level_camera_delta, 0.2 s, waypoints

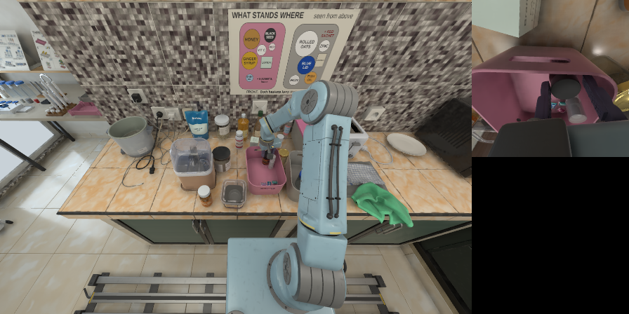R 150 623 567, 0 100 0, 96 0 29, 46. Base. Head 0 49. Camera 1557, 0 75 66, 100 0 0

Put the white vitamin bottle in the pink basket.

R500488500
